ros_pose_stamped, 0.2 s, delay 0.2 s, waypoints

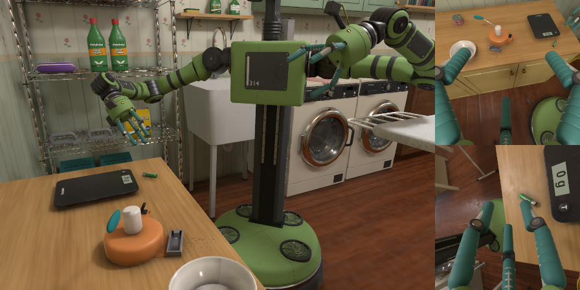R 440 -337 125, 18 69 -70, 87 -45 -21, 43. L 508 150 346, 50 -74 -46, -61 -67 42, 102. Camera 1182 191 400, -89 -32 -32, -34 94 -1
right_pose: {position: {x: 0.4404, y: -0.3374, z: 0.1246}, orientation: {x: -0.807, y: -0.446, z: -0.268, w: 0.280}}
right_gripper: {position: 0.0425}
left_pose: {position: {x: 0.5080, y: 0.1503, z: 0.3455}, orientation: {x: 0.828, y: -0.206, z: 0.387, w: 0.351}}
left_gripper: {position: 0.1020}

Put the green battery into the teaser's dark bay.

right_pose: {position: {x: 0.4680, y: -0.3536, z: 0.0745}, orientation: {x: -0.779, y: -0.519, z: -0.158, w: 0.314}}
right_gripper: {position: 0.0428}
left_pose: {position: {x: 0.5082, y: 0.1502, z: 0.3455}, orientation: {x: 0.827, y: -0.206, z: 0.386, w: 0.351}}
